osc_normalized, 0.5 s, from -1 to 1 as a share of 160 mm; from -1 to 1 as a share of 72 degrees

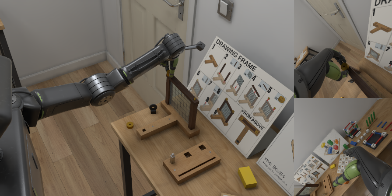R 471 -268 349, 46 81 -37, 78 -57 -27, 96, tips 15 -12 123, 21 106 124, 4 106 125, -13 107 122, -28 104 102. L 638 462 200, 0 0 -100, -20 -98 0, 25, tips 14 -27 124, 24 -67 125, 6 -67 125, -10 -40 65, -22 -39 59. Base. Camera 199 -535 1052, 24 70 -68, 94 -33 -1

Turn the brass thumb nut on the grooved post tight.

[-0.005, 0.007, 0.004, 0.000, 0.000, 0.000, -1.00, 0.000, 0.000, 0.000, 0.000, 0.000, 0.000, 0.000, 0.000, 0.000, 0.000, 0.000, 0.000, 0.000, 0.000, 0.000, -0.002, 0.008, -0.005, -0.004, 0.000, -0.741, 0.86, 0.000, -0.060, -0.016, -0.003, 0.036, -0.008, -0.006, 0.038, -0.014, 0.001, 0.005, -0.026, 0.007, -0.007, -0.019, 0.000, 0.000, 0.000]
